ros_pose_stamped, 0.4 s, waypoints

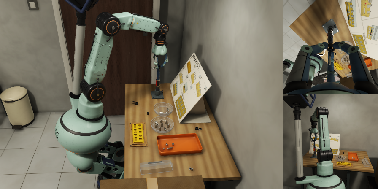R 411 82 229, 0 0 -100, 17 -99 0, 19, tips 0 -17 147, 14 8 146, -16 10 146. Base. Camera -214 -1216 987, 30 77 -56, 93 -36 0
pose: {position: {x: 0.4107, y: 0.0818, z: 0.2292}, orientation: {x: -0.996, y: -0.085, z: 0.000, w: 0.002}}
gripper: {position: 0.0186}
thumb: {thumb_x: 0.0000, thumb_y: -0.0169, thumb_z: 0.1465}
index: {index_x: 0.0137, index_y: 0.0083, index_z: 0.1464}
middle: {middle_x: -0.0164, middle_y: 0.0096, middle_z: 0.1460}
base: {forward: 0.0000, left: 0.0000, turn_left: 0.000}

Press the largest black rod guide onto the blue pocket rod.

pose: {position: {x: 0.4101, y: 0.0819, z: 0.2260}, orientation: {x: -0.996, y: -0.093, z: 0.000, w: 0.002}}
gripper: {position: 0.0036}
thumb: {thumb_x: 0.0000, thumb_y: -0.0104, thumb_z: 0.1428}
index: {index_x: 0.0046, index_y: 0.0042, index_z: 0.1422}
middle: {middle_x: -0.0063, middle_y: 0.0035, middle_z: 0.1409}
base: {forward: 0.0001, left: -0.0001, turn_left: 0.000}
